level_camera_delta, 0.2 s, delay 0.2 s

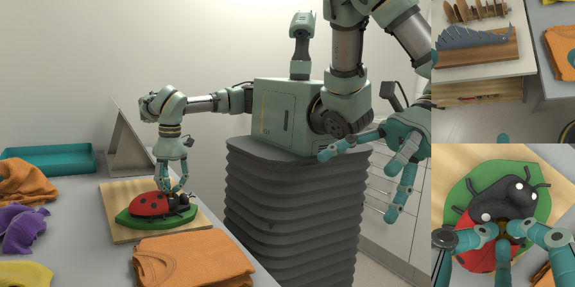R -118 349 895, -1 100 0, 45 0 -90, 12, tips 0 -14 145, 14 5 146, -12 7 145. L 243 175 506, -71 62 -35, -60 -26 75, 142, tips 0 82 147, 71 -41 147, -71 -41 147. Base. Camera 444, 1 24 97, 100 -3 0

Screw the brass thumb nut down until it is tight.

R501507503500501500533t500482502i511510501m484509501 L500500500500500500500 B500500500
